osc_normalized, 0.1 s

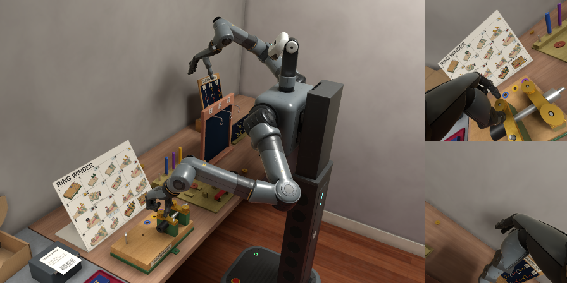R 500 -67 432, 0 0 -100, 100 0 0, 96, tips 17 -13 122, 29 106 123, 6 107 125, -18 107 121. L 266 565 127, 2 0 -100, -100 -5 -2, 17, tips 17 -23 124, 26 -70 125, 6 -44 74, -13 -40 66. Base. Camera -501 1527 1069, 44 -76 -47, -85 -52 4

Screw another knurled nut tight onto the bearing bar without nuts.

[0.000, 0.000, 0.000, 0.000, 0.000, 0.000, -1.00, 0.000, 0.000, 0.000, 0.000, 0.000, 0.000, 0.000, 0.000, 0.000, 0.000, 0.000, 0.000, 0.000, 0.000, 0.000, 0.000, 0.000, 0.000, 0.76, -0.002, -0.041, 0.005, 0.001, 0.019, 0.006, 0.000, 0.000, 0.000, 0.000, 0.000, 0.000, 0.000, 0.000, 0.000]
